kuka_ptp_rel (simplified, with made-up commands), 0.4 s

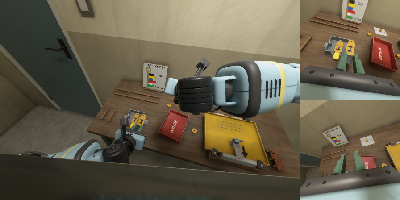R joints 105 29 -93 129 -139 96 -67, 461 -77 1101, 76 0 -65, -16 -97 -19, 26. L joints 40 34 -75 132 -17 -82 -111, 384 78 920, 82 -18 -54, -22 -98 -1, 19. Torso joints 499. Base. Camera 116 6 1421, 66 5 -75, 7 -100 0

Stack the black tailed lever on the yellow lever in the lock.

L: PTP_REL {A1 0.64, A2 6.10, A3 2.30, A4 -3.44, A5 3.03, A6 8.97, A7 1.88}
L: GRIP(0.0)
